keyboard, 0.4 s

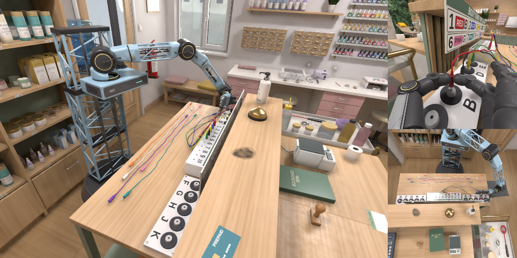R 299 616 1281, 15 14 -98, -99 0 -15, 3, tips 0 -15 159, 30 95 176, 0 12 160, -30 95 176. Camera 682, 2 52 85, 100 -4 0

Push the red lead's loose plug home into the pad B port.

> a1 f4 w7 x3
